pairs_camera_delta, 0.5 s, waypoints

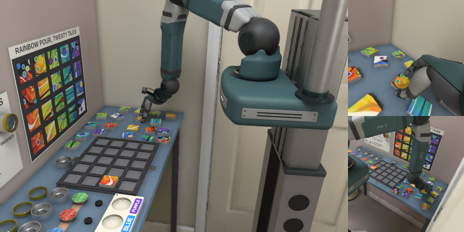R -145 1 1373, -45 84 29, -20 -41 89, 32, tips 15 14 124, 15 79 126, 6 43 74. Base. Camera 593, 2 -91 -41

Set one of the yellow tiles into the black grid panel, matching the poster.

position x=+0 y=+4 z=+2 grip=-7 thumb thumb_x=+0 thumb_y=+5 thumb_z=+0 index index_x=+0 index_y=-5 index_z=+0 middle middle_x=+0 middle_y=+0 middle_z=+0 | base forward=+0 left=+0 turn_left=+0.0
